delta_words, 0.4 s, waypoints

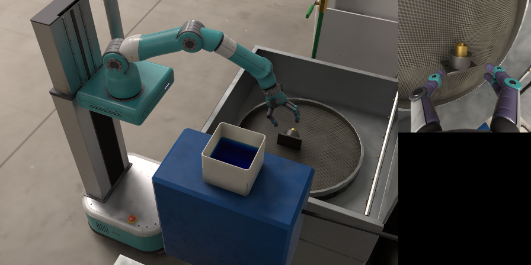R 276 1213 1190, 43 85 -30, 86 -49 -17, 69, tips 0 -42 122, 10 41 123, -10 41 123. Camera 2112, -3 73 69, 100 4 0

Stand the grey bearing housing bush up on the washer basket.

R down 6 away 2 tipaway 6 cw 8 tipright 2 open 1t500500500i500500500m500500500
